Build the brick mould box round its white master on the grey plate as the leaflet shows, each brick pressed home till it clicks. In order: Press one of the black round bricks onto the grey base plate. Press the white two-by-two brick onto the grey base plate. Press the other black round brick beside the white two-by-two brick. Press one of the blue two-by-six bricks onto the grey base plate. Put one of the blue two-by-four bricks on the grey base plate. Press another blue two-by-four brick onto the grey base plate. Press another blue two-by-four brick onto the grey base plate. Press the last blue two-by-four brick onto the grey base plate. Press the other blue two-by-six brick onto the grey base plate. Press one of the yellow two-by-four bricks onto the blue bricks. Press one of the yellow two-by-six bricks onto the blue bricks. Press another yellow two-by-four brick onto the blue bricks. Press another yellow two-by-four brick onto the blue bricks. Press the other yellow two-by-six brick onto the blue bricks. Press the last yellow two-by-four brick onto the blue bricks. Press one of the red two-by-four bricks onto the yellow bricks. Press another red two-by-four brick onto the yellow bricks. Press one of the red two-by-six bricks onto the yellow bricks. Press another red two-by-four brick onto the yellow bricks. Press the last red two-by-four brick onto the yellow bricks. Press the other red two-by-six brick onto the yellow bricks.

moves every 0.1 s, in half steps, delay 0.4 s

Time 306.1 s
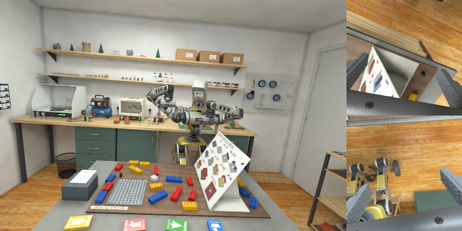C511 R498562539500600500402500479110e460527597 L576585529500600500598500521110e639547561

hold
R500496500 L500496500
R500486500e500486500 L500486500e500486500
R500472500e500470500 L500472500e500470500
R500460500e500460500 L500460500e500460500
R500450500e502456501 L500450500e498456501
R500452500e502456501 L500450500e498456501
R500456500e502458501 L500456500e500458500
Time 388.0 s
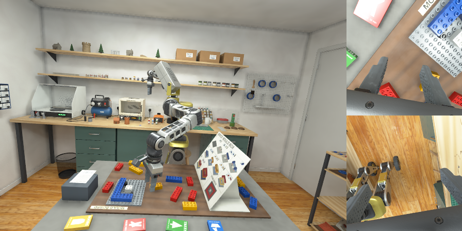C511 R444529669500600500502500600110e509495693 L492610404490599508444488582053e539540457

L612452466502460486500
L613458464501458482500
L608462465502460478500
L592466471503466482500
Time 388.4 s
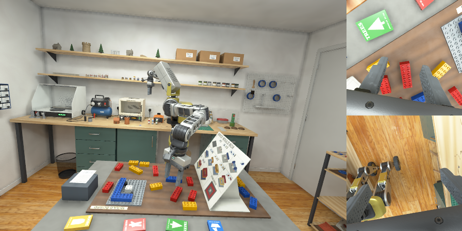C511 R444529669500600500502500600110e509496692 L517598398491599505421490560053e546536462

L571472477503474488500
L548482487502482494500
L523490492501490496500
L509496497
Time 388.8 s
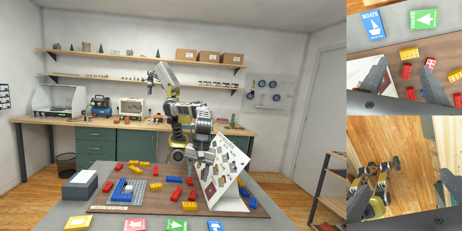C511 R444529669500600500502500600110e509495692 L540589390503600506406500533053e541532459

hold
hold
hold
hold
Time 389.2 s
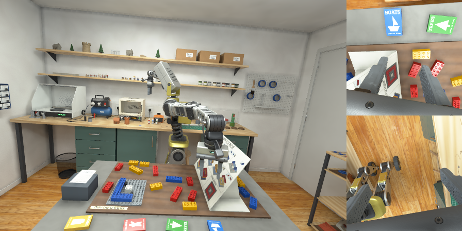C511 R444529669500600500502500600110e509495692 L547586389505600508403503525053e535533456

Le496490499
hold
Le492486498
Le488482497
hold
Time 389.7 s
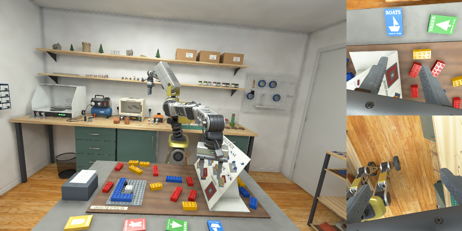C511 R444529669500600500502500600110e509495692 L547586389505600508403503525053e535532456

Le490488497
hold
hold
hold
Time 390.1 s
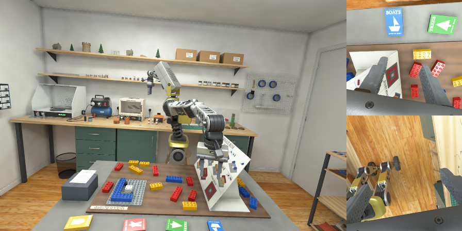C511 R444529669500600500502500600110e509495692 L547586389505600508403503525053e533529455

hold
B499500500
B493500501
B481500504
B468500507
B457500509
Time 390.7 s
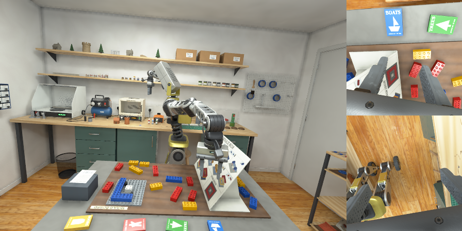C511 R444529669500600500502500600110e509495692 L547586388505600508403503525053e532528455

B448499510
B442499511
B440499512
B440500512
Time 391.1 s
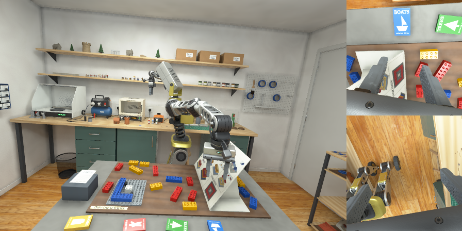C511 R453529668500600500500500600110e519495692 L560586389505600508403503523053e547528455

B443500511
B450500510
B459499508
B470499506
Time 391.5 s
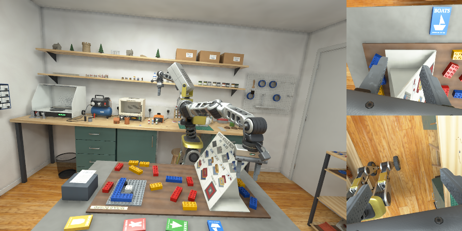C511 R476529665500600500497500600110e542495692 L593586391505600508402503520053e578528457

B482500504
hold
hold
hold
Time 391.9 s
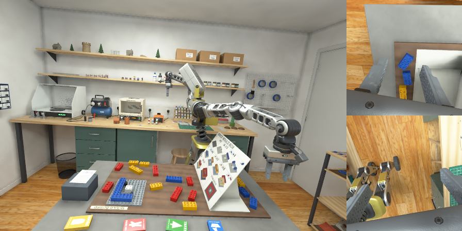C511 R495528664500600500494500600110e558495693 L619586393504600508402503517053e600528458

hold
hold
hold
L500500500
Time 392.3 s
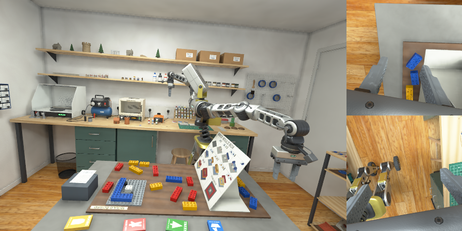C511 R496529664500600500494500600110e559495693 L622586393504600508401503517053e602528458

hold
hold
L493518508498496499500
L485542514494492500500
